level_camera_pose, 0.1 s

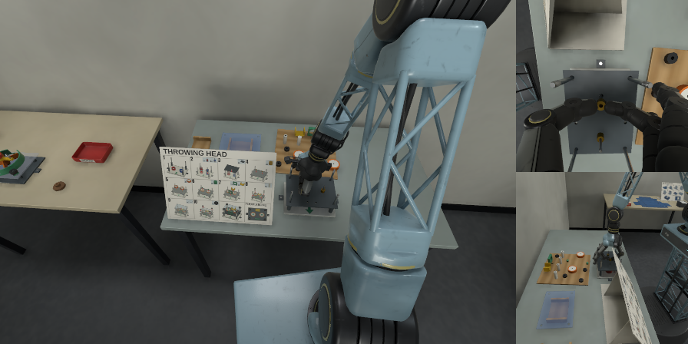R 171 788 556, -15 99 4, 11 -2 99, 9, tips 0 -19 158, 30 94 176, 0 14 159, -30 97 176. Base. Camera 1713, 0 79 62, 100 0 0
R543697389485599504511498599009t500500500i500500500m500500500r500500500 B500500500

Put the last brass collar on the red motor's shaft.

R543698389485599504511498599000t500505497m500492496r500501500
